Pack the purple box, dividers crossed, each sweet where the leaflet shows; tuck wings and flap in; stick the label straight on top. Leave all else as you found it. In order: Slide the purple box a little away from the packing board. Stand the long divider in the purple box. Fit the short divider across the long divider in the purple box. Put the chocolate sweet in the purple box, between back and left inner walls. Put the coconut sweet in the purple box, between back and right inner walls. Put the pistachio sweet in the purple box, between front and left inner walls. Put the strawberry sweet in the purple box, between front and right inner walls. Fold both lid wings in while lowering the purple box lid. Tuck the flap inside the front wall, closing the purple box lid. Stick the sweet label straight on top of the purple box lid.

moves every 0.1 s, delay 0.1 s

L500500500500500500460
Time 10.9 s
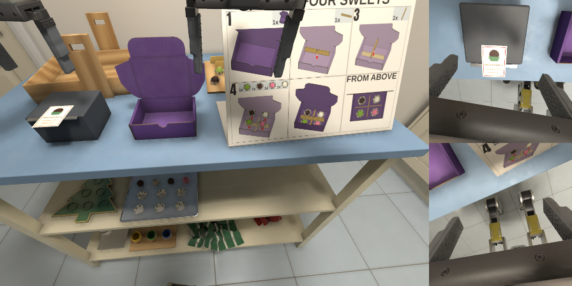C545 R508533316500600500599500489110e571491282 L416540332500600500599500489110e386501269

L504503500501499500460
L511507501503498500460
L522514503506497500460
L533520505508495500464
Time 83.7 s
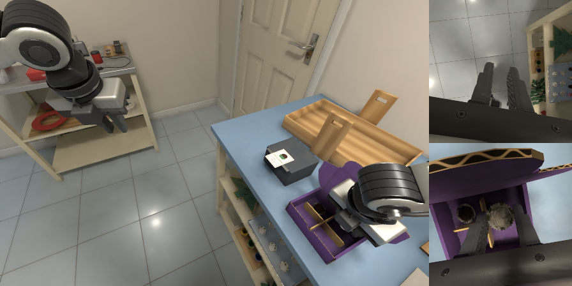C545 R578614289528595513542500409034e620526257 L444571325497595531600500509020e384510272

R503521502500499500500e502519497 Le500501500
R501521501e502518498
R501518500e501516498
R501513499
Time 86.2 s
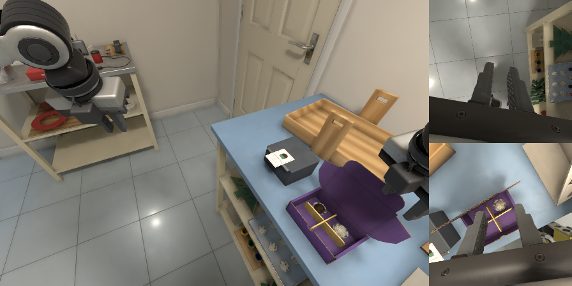C545 R584578285530595502507500400038e626522241 L444571325497595531600500509020e384510272

R558511498500524499500
R557521499499522499500
R555526501500520499500
R553530501500518499500
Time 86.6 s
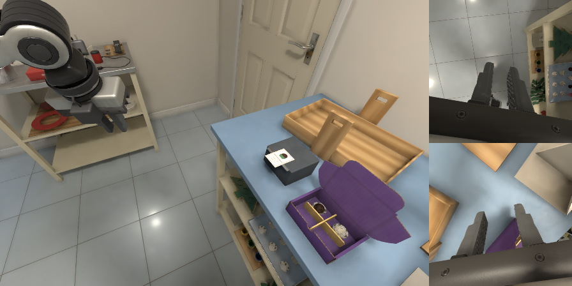C545 R608580284529595491471500404038e629528227 L444571325498595531600500509020e384510272

R552533501500517499500
R551535501500517499500
R550536500500517499500
R549536501501516499500
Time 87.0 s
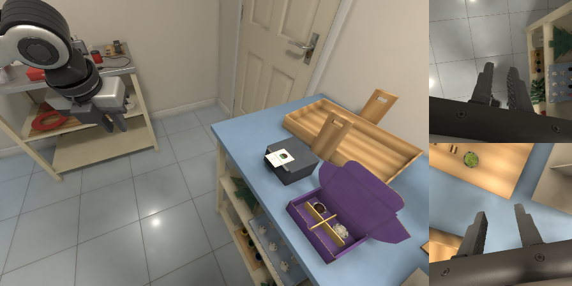C545 R630593284526595483447499415038e629531223 L444571325497595531600500509020e384510272

R547536500501515499500e500499515
R544534500500515499500e499499520
R536529500500512499500e499501520
R525521500501508499500e499503515
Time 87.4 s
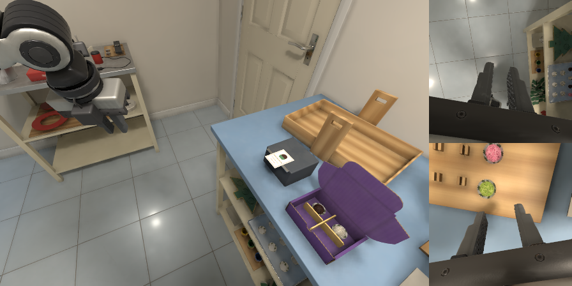C545 R649609284521595477429499430038e629532229 L444571325497595531600500509020e384510272

R515512500501505499500e499501509
hold
R502501500500500500500
hold
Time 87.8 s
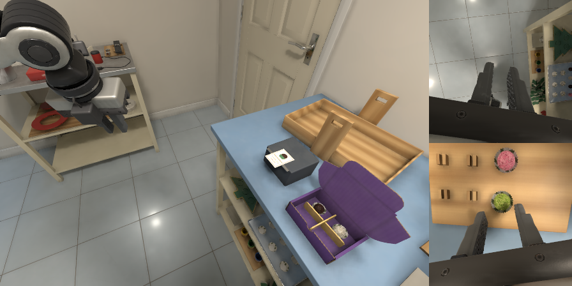C545 R657614284520595476423500436038e628532234 L444571325497595531600500509020e384510272

hold
R501507497500500500508
R502515495
R503519494
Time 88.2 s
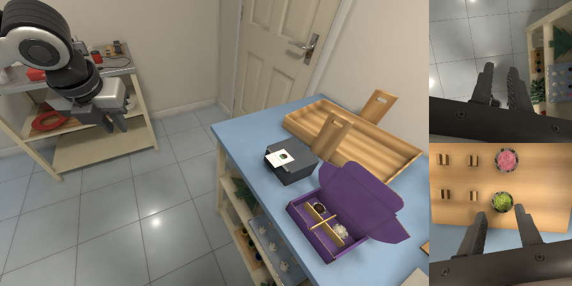C545 R657615284520595476423500436043e628533234 L444571325497595531600500509020e384510272

R503519495
R503517495
R502514496
R501508498
